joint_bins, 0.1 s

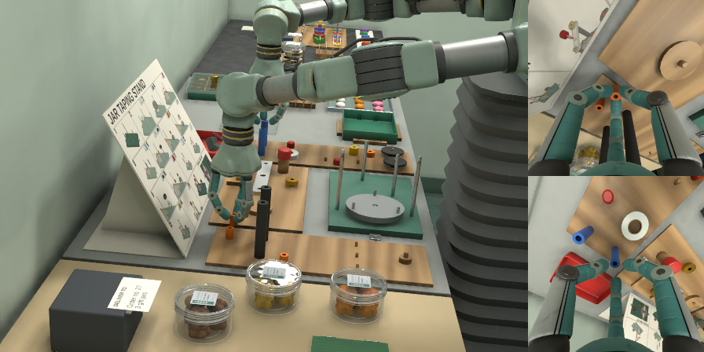R joints 81 29 -91 61 -124 97 82, 624 -249 886, 0 1 -100, -17 98 0, 25, tips 0 -21 147, 18 10 147, -18 10 147. L joints 81 14 -108 44 -106 82 -103, 642 174 822, 0 0 -100, -34 -94 0, 11, tips 0 13 147, 12 -6 147, -12 -7 147. Torso joints 399. Base. Camera 496 1540 1462, 6 -92 -38, -99 -9 6

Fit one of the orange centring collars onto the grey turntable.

128 128 128 128 128 128 128 46 128 128 128 128 128 128 128 128 128 129 120 128 126 128 130 133 0 128 128 128 128 128 128 128 128 128 128 128 128 128
